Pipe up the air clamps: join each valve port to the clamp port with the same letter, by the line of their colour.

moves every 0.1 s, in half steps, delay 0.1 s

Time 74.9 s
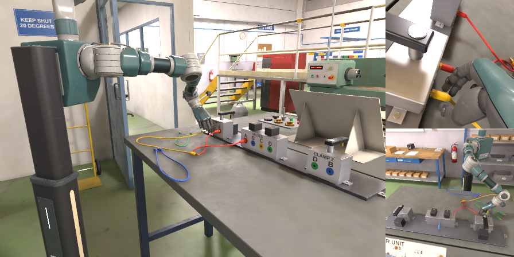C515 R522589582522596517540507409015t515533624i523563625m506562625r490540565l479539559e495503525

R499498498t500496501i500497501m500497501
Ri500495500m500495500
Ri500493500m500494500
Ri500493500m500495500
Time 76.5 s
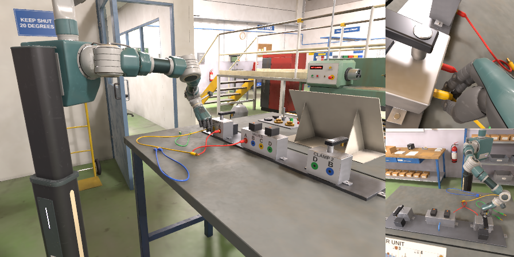C515 R522589582518597514538506408000t514539623i521555626m505547623r490540558l479539553e494504527

R497502503t503518493i501485494m500494497r499501498l500501499
R501502504t503520492i499485494r499501499l500501499
R505500505t503523491i496484494m498492496
R509498507t504526489i495483493m498491495r500502499l500501499
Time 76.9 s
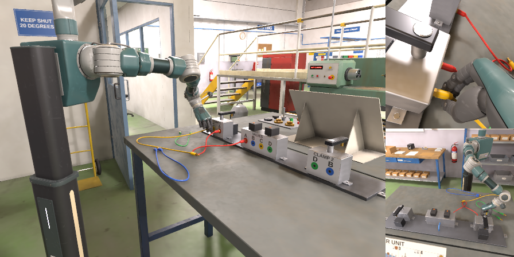C515 R522590582518597514538506408000t515539623i525554626m507547623r490541557l478541552e493505527

R512498508t504526488i495481492m498490494
R514496508t505526488m500490494
R514494508t505525488
R516492509
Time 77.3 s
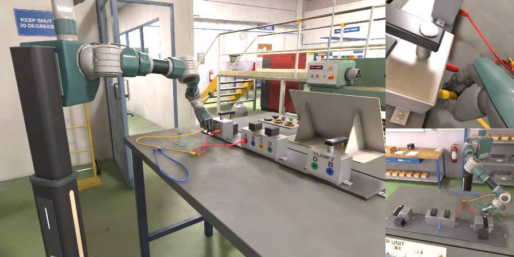C515 R523591583518597514538506408000t514541623i524552626m505546623r490543556l478542551e492506528

R516492509
R514492508
hold
hold
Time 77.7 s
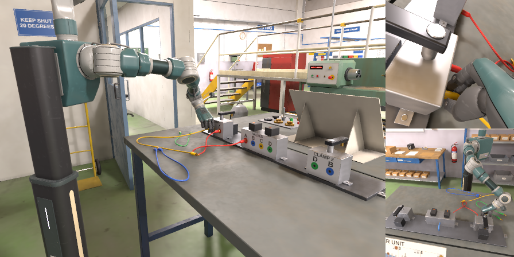C515 R524591584518597514538506408000t513541623i523552626m505546623r490543556l478542551e491507529

R507490504
R505490504t504520492i497487495m500492496
R500494500t501507498i499496499m500497499
R492498498t500499500i499500500m500501500
R490498497i499500499
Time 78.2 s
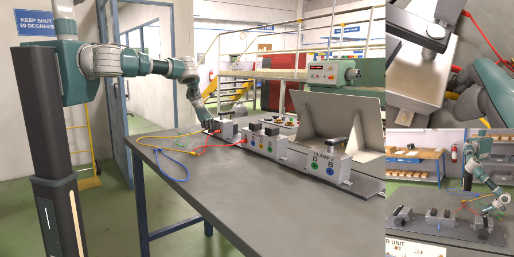C515 R524591584518597514538506408000t514539623i524553627m505547624r490543556l478542551e492506529

R490498497t500499499i499501499m500502499
Rt499499500i500502500m500503500
R493496494501500498500t499495500i500507500m500508501r500499501l500499501
R486490490504500495500t500488501i500513500m500515502r500499502
